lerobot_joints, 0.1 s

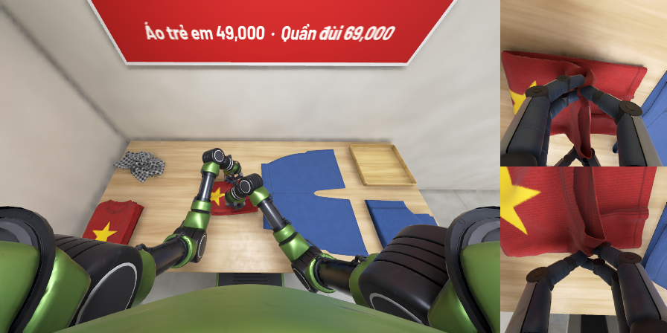R joints -35 0 103 35 -83 119, 386 68 870, 0 1 -100, 14 -99 0, 0, tips 0 -3 140, 12 8 145, -12 0 143. L joints -8 10 90 38 -88 109, 534 88 866, 0 0 -100, 13 -99 0, 0, tips 0 4 140, 12 -7 144, -12 -8 144. Torso joints 686. Base. Head 0 57. Camera 103 0 1678, 54 0 -84, 0 -100 0
{"right_j1.pos": -34.8, "right_j2.pos": 0.2, "right_j3.pos": 102.9, "right_j4.pos": 35.3, "right_j5.pos": -83.3, "right_j6.pos": 119.0, "right_grip.pos": 0, "right_thumb_x.pos": 0.0, "right_thumb_y.pos": -3.2, "right_thumb_z.pos": 140.5, "right_index_x.pos": 11.5, "right_index_y.pos": 8.0, "right_index_z.pos": 144.8, "right_middle_x.pos": -11.5, "right_middle_y.pos": 0.0, "right_middle_z.pos": 142.5, "left_j1.pos": -8.1, "left_j2.pos": 10.2, "left_j3.pos": 90.4, "left_j4.pos": 38.2, "left_j5.pos": -88.1, "left_j6.pos": 108.7, "left_grip.pos": 0, "left_thumb_x.pos": 0.0, "left_thumb_y.pos": 3.9, "left_thumb_z.pos": 140.0, "left_index_x.pos": 11.5, "left_index_y.pos": -6.9, "left_index_z.pos": 143.9, "left_middle_x.pos": -11.5, "left_middle_y.pos": -8.4, "left_middle_z.pos": 144.5, "t1.pos": 685.6, "forward.pos": 0.0, "left.pos": 0.0, "turn_left.pos": 0.0, "pan.pos": 0.0, "tilt.pos": 57.3}

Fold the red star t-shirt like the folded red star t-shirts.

{"right_j1.pos": -35.2, "right_j2.pos": 0.0, "right_j3.pos": 104.9, "right_j4.pos": 36.8, "right_j5.pos": -82.8, "right_j6.pos": 119.6, "right_grip.pos": 0, "right_thumb_x.pos": 0.0, "right_thumb_y.pos": 15.0, "right_thumb_z.pos": 128.9, "right_index_x.pos": 11.5, "right_index_y.pos": -13.9, "right_index_z.pos": 133.7, "right_middle_x.pos": -11.5, "right_middle_y.pos": -13.7, "right_middle_z.pos": 134.5, "left_j1.pos": -6.8, "left_j2.pos": 9.7, "left_j3.pos": 93.3, "left_j4.pos": 38.4, "left_j5.pos": -90.5, "left_j6.pos": 109.0, "left_grip.pos": 0, "left_thumb_x.pos": 0.0, "left_thumb_y.pos": -14.8, "left_thumb_z.pos": 128.8, "left_index_x.pos": 11.5, "left_index_y.pos": 9.8, "left_index_z.pos": 135.5, "left_middle_x.pos": -11.5, "left_middle_y.pos": 11.0, "left_middle_z.pos": 134.8, "t1.pos": 685.6, "forward.pos": 0.0, "left.pos": 0.1, "turn_left.pos": 0.0, "pan.pos": 0.0, "tilt.pos": 57.3}
